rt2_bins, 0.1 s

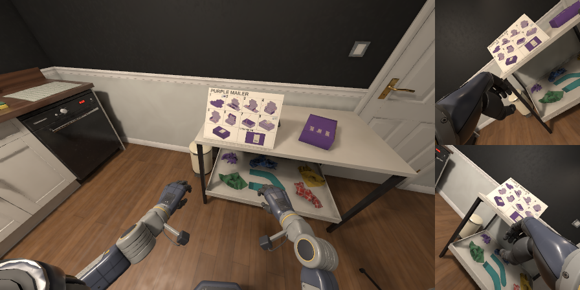R 423 -154 32, 51 13 -85, 83 20 53, 22, tips 15 28 125, 21 65 125, 4 66 125, -13 66 122, -27 68 109. L 423 145 33, 52 -13 -85, -82 20 -53, 23, tips 15 -28 125, 21 -65 125, 4 -65 125, -12 -66 121, -28 -68 109. Base. Head 3 40. Camera 118 7 560, 76 4 -65, 5 -100 0

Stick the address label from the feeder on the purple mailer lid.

0 128 128 128 128 128 128 195 128 128 128 128 128 128 128 128 128 128 128 128 128 128 128 128 128 128 128 128 128 194 128 128 128 128 128 128 128 128 128 128 128 128 128 128 128 136 133 129 128 128
